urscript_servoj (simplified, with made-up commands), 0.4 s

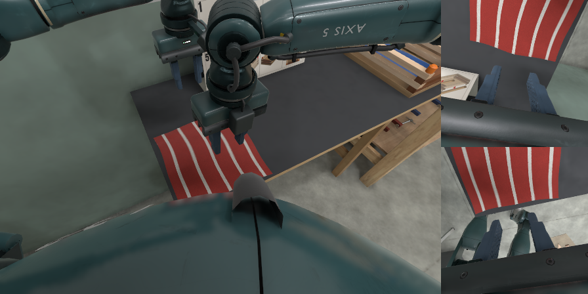R joints 102 12 -98 108 -81 81 60, 350 24 171, 0 1 -100, 56 -83 0, 40. L joints 93 30 -91 82 92 -91 -93, 526 137 170, 0 0 -100, -56 83 0, 40. Torso joints 386. Base. Head 7 54. Camera 101 9 503, 58 7 -81, 12 -99 0
right: servoj([1.7782, 0.2118, -1.7142, 1.8810, -1.4105, 1.4101, 1.0442])
right: rq_move(162)
left: servoj([1.6176, 0.5157, -1.5882, 1.4386, 1.6100, -1.5816, -1.6223])
left: rq_move(162)
set_torso([0.386])
set_base([0.000, 0.000, 0.0000])
set_head([0.1189, 0.9512])

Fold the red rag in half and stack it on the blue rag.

right: servoj([1.7115, 0.2006, -1.7788, 1.8856, -1.4973, 1.3522, 1.0647])
left: servoj([1.5467, 0.5157, -1.6089, 1.4406, 1.5566, -1.5186, -1.6196])
set_base([0.000, 0.000, -0.0001])
set_head([0.1171, 0.9505])
